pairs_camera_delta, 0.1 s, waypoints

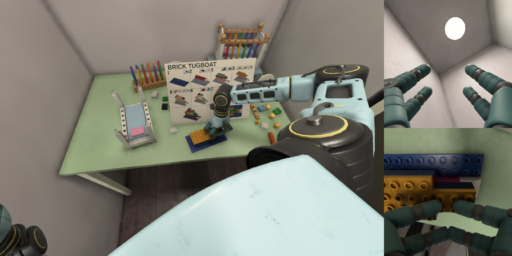R 124 30 711, 2 68 73, 93 -29 24, 12, tips 18 -15 107, 19 14 106, -19 6 104, -19 -6 104. L -315 84 148, 15 -74 -66, 81 -30 51, 46, tips 19 31 131, 19 -32 131, -19 -31 131, -19 31 131. Base. Head -34 57. Camera 660, 0 -54 -84

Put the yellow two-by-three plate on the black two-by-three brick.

R: position x=+0 y=-2 z=-2 rotation rx=-0.3 ry=+1.6 rz=-1.4 grip=-12 thumb thumb_x=+0 thumb_y=+10 thumb_z=-6 index index_x=+0 index_y=-12 index_z=-7 middle middle_x=+0 middle_y=-3 middle_z=-3 ring ring_x=+0 ring_y=+3 ring_z=-2 | L: position x=+0 y=-1 z=+0 rotation rx=-0.1 ry=+0.0 rz=+0.0 grip=+1 thumb thumb_x=+0 thumb_y=+1 thumb_z=-1 index index_x=+0 index_y=+0 index_z=+0 middle middle_x=+0 middle_y=+0 middle_z=+0 ring ring_x=+0 ring_y=+0 ring_z=+0 | base forward=+0 left=+0 turn_left=+0.0 | head pan=+0.5 tilt=+0.1
